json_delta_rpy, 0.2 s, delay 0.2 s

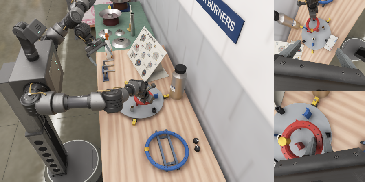R 699 -49 1028, 38 32 -87, 64 -77 0, 22. L 419 88 1328, 45 -22 -87, -88 -25 -40, 110. Base. Camera 459 -1024 2138, 11 70 -71, 99 -16 -1

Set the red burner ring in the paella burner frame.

{"right": {"position": {"x": -2.0, "y": 24.6, "z": -13.0}, "rotation": {"roll": 0.1, "pitch": 0.1, "yaw": 3.0}, "grip": 0.00}}
